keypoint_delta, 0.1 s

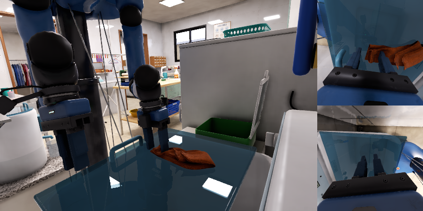R -178 176 300, 13 98 -17, -89 19 43, 22. L -20 248 492, 8 99 -7, 76 -10 -64, 52. Base. Camera 339, -1 22 97, 100 6 0

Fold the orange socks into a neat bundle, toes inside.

R501501498500499501500499501 L499507500472504526532496474 B500500500
